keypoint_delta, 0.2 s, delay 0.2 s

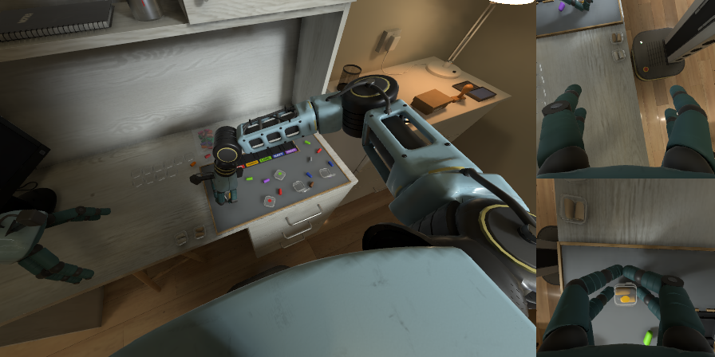R -149 525 270, -24 96 -12, -43 0 90, 0, tips 19 -10 127, 19 4 125, -19 22 131, -19 -23 131. L -381 396 92, 41 91 9, 21 1 -98, 112, tips 19 66 131, 19 -66 131, -19 -66 131, -19 66 131. Base. Head -22 57. Camera 560, 0 84 54, 100 0 0

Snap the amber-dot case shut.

R501506501505497476485498519t500490504i500516506m500495500r500505500 L500500500 B500500500
